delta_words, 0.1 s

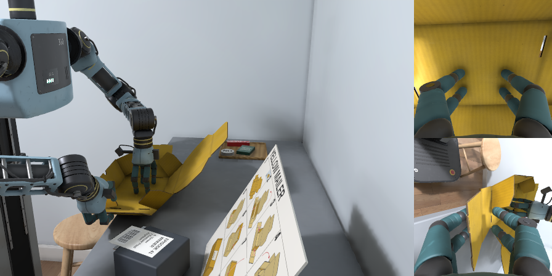R -260 433 839, 5 68 73, 4 -73 68, 31, tips 18 -24 131, 19 23 131, -19 23 131, -19 -24 131. L -199 484 1089, 0 100 0, 10 0 100, 60, tips 18 38 131, 19 -38 131, -19 -38 131, -19 38 131. Base. Camera 501, 0 28 96, 100 0 0

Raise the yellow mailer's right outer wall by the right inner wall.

R right 28 up 32 away 18 tipaway 0 close 1t500500500i500500500m500500500r500501500 L left 1 down 6 tipaway 0 open 2t499500500i500497500m500498500r500500500 B500500500
